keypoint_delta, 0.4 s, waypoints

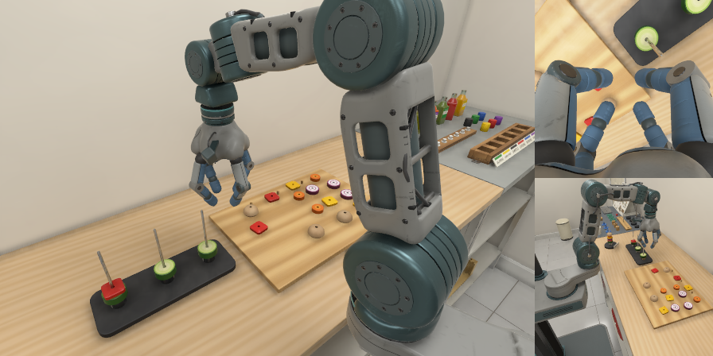R -91 356 529, 0 100 0, -68 0 73, 43, tips 0 -31 157, 31 0 157, 0 31 157, -31 0 157. Base. Camera 516, 0 52 86, 100 1 0

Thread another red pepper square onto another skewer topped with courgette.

R567604553505499498495500501t500500500i500500500m500500500r500500500 B500500500
